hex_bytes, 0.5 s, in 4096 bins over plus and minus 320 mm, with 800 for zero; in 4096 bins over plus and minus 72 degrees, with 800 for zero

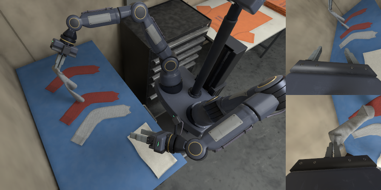R -402 626 577, -43 65 -62, 72 66 20, 4. L 0 644 244, -87 33 37, 48 75 46, 76. Base. Camera 1836, 2 83 55, 100 -2 0

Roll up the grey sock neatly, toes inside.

52F797A1C8206CC699F1F8E67928B78DA9861A94E4800800800
